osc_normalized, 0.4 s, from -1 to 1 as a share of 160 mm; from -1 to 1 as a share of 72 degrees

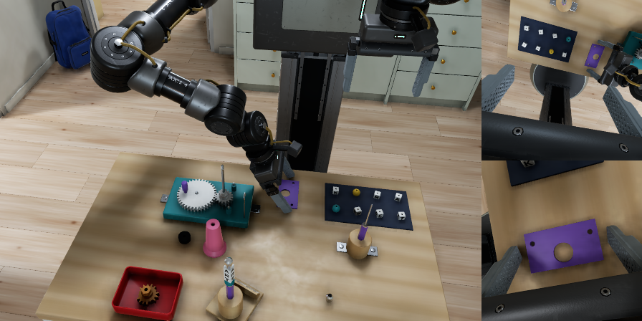R 405 -58 796, 1 50 -87, 100 -3 0, 106. L 450 84 1140, 0 0 -100, 0 -100 0, 110. Base. Camera 1091 -86 1554, -71 -9 -70, -12 99 0

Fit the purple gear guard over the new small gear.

[0.001, -0.001, -0.003, 0.007, 0.001, 0.000, -0.52, 0.000, 0.000, 0.000, 0.000, 0.000, 0.000, -1.00, 0.000, 0.000, 0.000]
